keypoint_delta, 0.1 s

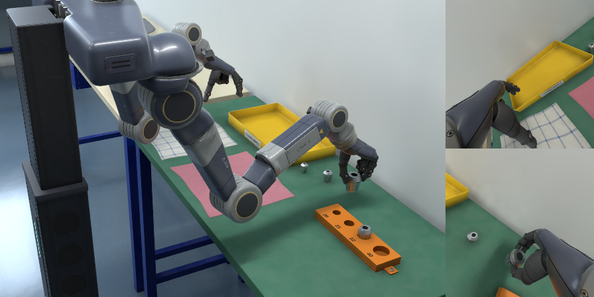R 356 777 1293, 1 100 0, 90 -1 44, 33, tips 15 24 124, 24 73 125, 6 72 125, -10 40 59, -21 40 54. L 13 713 1670, 0 100 0, -90 0 -44, 96, tips 15 12 123, 23 -106 124, 6 -106 125, -10 -40 67, -21 -39 60. Base. Camera 858, 1 48 88, 100 -2 0

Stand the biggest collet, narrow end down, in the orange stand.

R504477463513499505487499492t502519495i499489498m500492498r500500499l500501499 L500500500t500500500i500500500r500500500l500499500 B500500500
